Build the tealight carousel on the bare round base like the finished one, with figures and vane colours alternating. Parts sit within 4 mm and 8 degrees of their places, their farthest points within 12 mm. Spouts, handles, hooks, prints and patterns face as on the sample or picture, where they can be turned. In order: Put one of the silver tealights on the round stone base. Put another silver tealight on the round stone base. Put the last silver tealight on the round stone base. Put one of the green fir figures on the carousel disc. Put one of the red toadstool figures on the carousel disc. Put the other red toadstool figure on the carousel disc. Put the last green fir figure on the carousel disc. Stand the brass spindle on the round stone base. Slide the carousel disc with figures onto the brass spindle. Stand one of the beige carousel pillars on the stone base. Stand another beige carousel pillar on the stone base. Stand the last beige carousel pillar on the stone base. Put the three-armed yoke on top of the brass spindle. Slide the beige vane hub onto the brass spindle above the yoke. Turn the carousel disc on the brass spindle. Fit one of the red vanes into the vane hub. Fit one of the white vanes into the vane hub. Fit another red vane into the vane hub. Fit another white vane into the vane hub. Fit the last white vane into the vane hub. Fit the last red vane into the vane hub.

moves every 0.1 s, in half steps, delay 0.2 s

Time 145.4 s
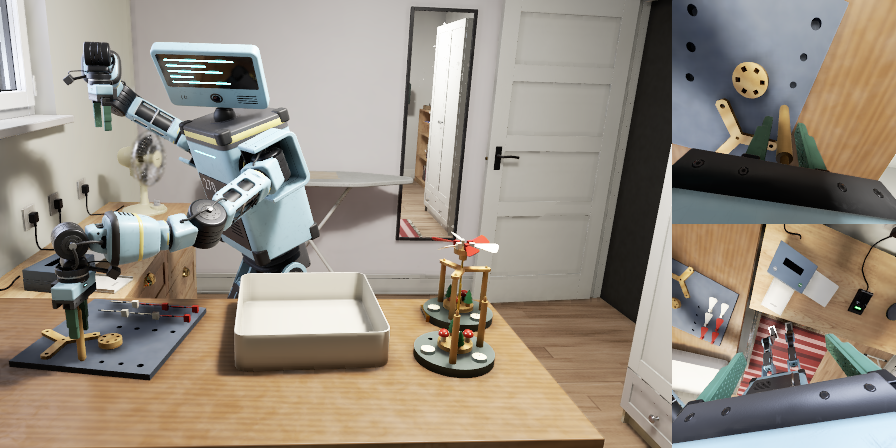C516 R321551673500600500443500582110e309532740 L359650528499600501500501400032e421597575

L500500500500500500468
hold
hold
hold
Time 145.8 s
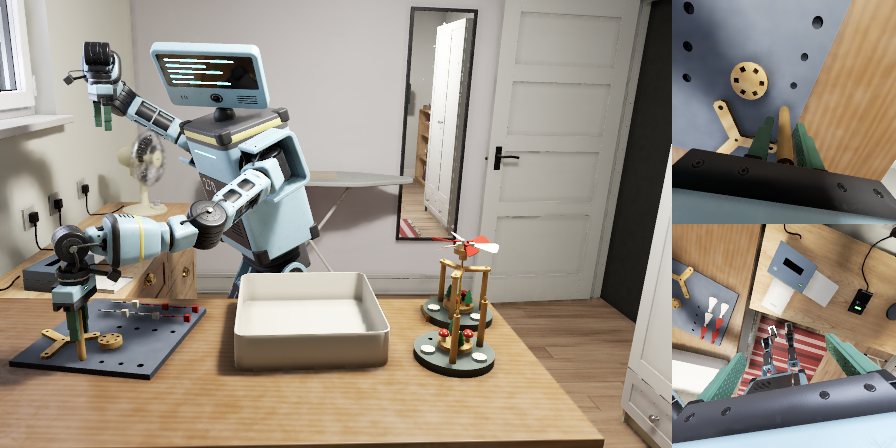C516 R321551673500600500443500582110e309532740 L359651528499600500500500400022e421598575

hold
hold
L500482500
L504466500
L530462495e540490479
